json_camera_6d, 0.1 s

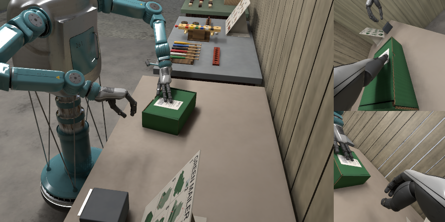R -144 7 1122, 40 76 51, 92 -37 -16, 16, tips 15 31 124, 21 62 125, 4 62 125. L 2 -72 1475, 15 87 47, -7 -47 88, 32, tips 55 -104 74, 27 -145 95, 3 -156 99. Base. Camera 777, 3 -85 -53
{"right": {"position": [-0.144, 0.007, 1.122], "rotation": [-0.069, -0.533, 0.843, 0.916, -0.369, -0.158], "gripper": 0.016, "thumb": [0.015, 0.031, 0.124], "index": [0.021, 0.062, 0.125], "middle": [0.004, 0.062, 0.125]}, "left": {"position": [0.002, -0.072, 1.475], "rotation": [-0.986, 0.167, 0.007, -0.073, -0.468, 0.881], "gripper": 0.032, "thumb": [0.055, -0.104, 0.074], "index": [0.027, -0.145, 0.095], "middle": [0.003, -0.156, 0.099]}, "base": [0.000, 0.000, 0.000]}

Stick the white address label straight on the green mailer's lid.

{"right": {"position": [-0.143, 0.007, 1.123], "rotation": [-0.069, -0.532, 0.844, 0.916, -0.368, -0.158], "gripper": 0.016, "thumb": [0.015, 0.032, 0.124], "index": [0.021, 0.061, 0.125], "middle": [0.004, 0.062, 0.125]}, "left": {"position": [0.003, -0.079, 1.468], "rotation": [-0.986, 0.164, 0.011, -0.071, -0.488, 0.870], "gripper": 0.029, "thumb": [0.056, -0.104, 0.074], "index": [0.027, -0.143, 0.097], "middle": [0.005, -0.153, 0.103]}, "base": [0.000, 0.000, 0.000]}
